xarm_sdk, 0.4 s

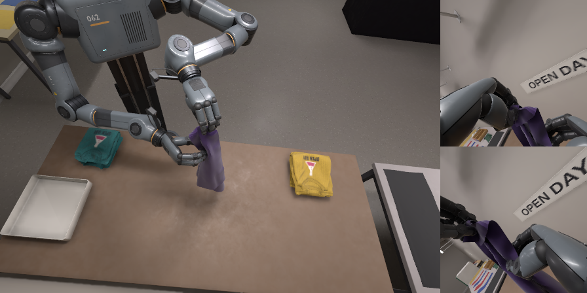R 621 70 491, 36 93 -9, 93 -36 0, 9, tips 17 35 123, 25 61 124, 6 61 124, -13 57 121. L 613 77 597, 53 -2 -85, -85 0 -53, 0, tips 16 -45 120, 25 -59 124, 6 -58 123, -13 -54 121. Base. Camera 908 -82 1085, -39 30 -87, 50 86 7
right.set_servo_cartesian([620.8, 70.0, 490.9, 177.2, -84.7, 71.7])
right.set_gripper_position(81)
right.move_thumb(17.1, 35.4, 123.1)
right.move_index(24.8, 61.1, 124.5)
right.move_middle(5.6, 60.9, 124.4)
right.move_ring(-13.5, 57.3, 121.0)
left.set_servo_cartesian([613.3, 77.5, 597.4, -148.0, -1.2, -90.6])
left.set_gripper_position(0)
left.move_thumb(16.5, -45.1, 120.2)
left.move_index(24.6, -58.5, 123.9)
left.move_middle(5.6, -58.1, 123.4)
left.move_ring(-13.2, -53.8, 121.2)
base.move(0.0, 0.0, 0.0)

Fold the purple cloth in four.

right.set_servo_cartesian([623.4, 76.5, 490.3, 177.4, -84.7, 71.4])
right.set_gripper_position(38)
right.move_thumb(17.1, 37.2, 123.1)
right.move_index(24.7, 58.4, 124.5)
right.move_middle(5.6, 59.1, 124.4)
right.move_ring(-13.5, 55.1, 121.0)
left.set_servo_cartesian([608.5, 69.0, 598.3, -148.0, -1.2, -90.6])
left.move_thumb(20.5, -62.1, 112.4)
left.move_index(23.6, -44.3, 118.1)
left.move_middle(5.6, -51.9, 120.6)
left.move_ring(-13.2, -53.7, 121.2)
